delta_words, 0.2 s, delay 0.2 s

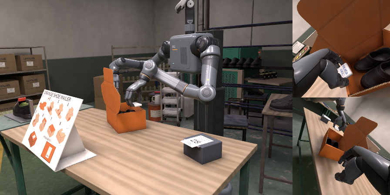R -223 298 1633, 0 99 -14, 1 -14 -99, 30, tips 17 23 124, 26 70 124, 6 70 124, -15 70 121. L -80 299 1283, -1 100 1, 86 0 52, 44, tips 17 -14 124, 26 -75 125, 6 -74 125, -15 -73 121. Base. Camera 1239, -1 21 98, 100 4 0

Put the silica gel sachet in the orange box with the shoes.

R right 0 tipaway 0 open 1t500500500i500500500r500500500 L left 45 up 1 away 120 cw 5 close 15t500492499i500504499m500501499r500501501 B500500500
